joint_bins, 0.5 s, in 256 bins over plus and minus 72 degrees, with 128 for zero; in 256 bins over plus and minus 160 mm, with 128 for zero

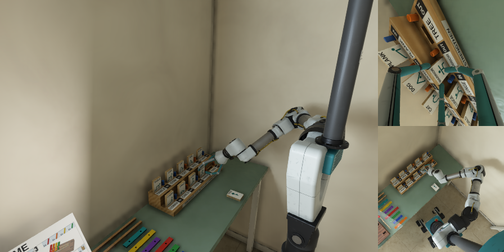R joints 82 59 -120 113 15 -42 -31, 652 -228 79, 67 13 -74, -50 80 -32, 52, tips 0 -39 199, 15 9 195, -34 22 200. Torso joints 392. Base. Camera -147 762 847, 64 -68 -35, -73 -68 0

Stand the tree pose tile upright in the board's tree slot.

161 127 125 142 199 106 91 108 128 127 129 142 135 131 128 127 128 128 128 128 128
